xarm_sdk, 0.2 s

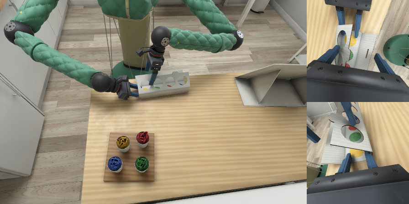R 664 242 16, -33 77 -55, 92 40 0, 40. L 595 275 74, 27 -17 -95, -91 -37 -19, 106. Camera 1150 371 724, -53 -6 -85, -19 98 5
right.set_servo_cartesian([663.6, 241.7, 16.1, 179.8, -56.6, 113.6])
right.set_gripper_position(307)
left.set_servo_cartesian([594.7, 275.3, 73.9, -168.7, -14.7, -70.5])
left.set_gripper_position(818)

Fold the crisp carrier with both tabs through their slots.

right.set_servo_cartesian([662.7, 242.5, 1.0, 180.2, -55.0, 113.3])
right.set_gripper_position(309)
left.set_servo_cartesian([591.1, 273.9, 53.2, -166.6, -14.6, -71.0])
left.set_gripper_position(819)
